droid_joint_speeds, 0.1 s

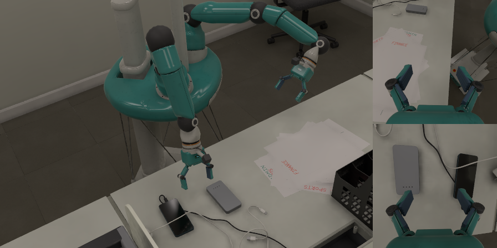R joints 62 20 127 50 -12 105, 258 -586 76, 17 -36 -92, -67 -72 16, 96. L joints -18 77 42 28 85 67, 523 -135 158, -47 -60 -65, -79 62 1, 96. Torso joints 541. Camera 581 -1623 1276, -24 72 -65, 97 25 -8

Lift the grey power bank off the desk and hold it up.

[-0.14, 0.08, 0.27, -1.38, -0.50, 1.54, 0.00, -0.01, -0.01, 0.02, 0.00, -0.02, 0.01, 0.00, 0.000]
